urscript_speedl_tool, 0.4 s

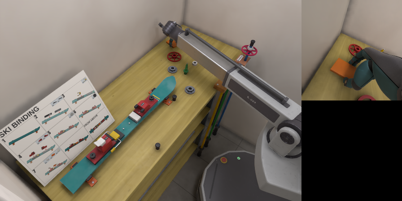R 160 1002 1254, -13 98 17, 78 0 62, 44, tips 15 15 122, 23 74 123, 7 74 123, -8 28 68, -16 30 59. Base. Camera 1019, 0 79 61, 100 0 0

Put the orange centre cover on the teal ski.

speedl(in_tool([-0.003, -0.036, -0.069, 0.02, 0.03, -0.11]), a=5)
rq_move(187)
set_thumb([0.000, 0.000, 0.000])
set_index([0.000, 0.000, 0.000])
set_middle([0.000, 0.000, 0.000])
set_ring([0.000, 0.000, -0.004])
set_little([0.000, 0.001, -0.003])
set_base([0.000, 0.000, 0.000])
